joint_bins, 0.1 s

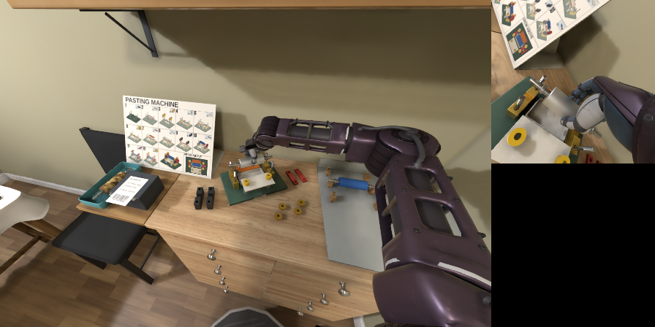R joints 95 40 -100 97 63 -59 57, 586 -109 117, -1 1 -100, 98 17 -1, 29, tips 13 19 104, 19 61 105, 4 60 105, -9 36 47, -18 35 43. Torso joints 699. Base. Camera 135 -14 526, 72 -12 -68, -16 -99 0

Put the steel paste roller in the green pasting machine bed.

124 127 126 127 122 131 131 46 128 128 128 128 128 128 128 128 128 128 128 128 128 128 128 129 128 128 128
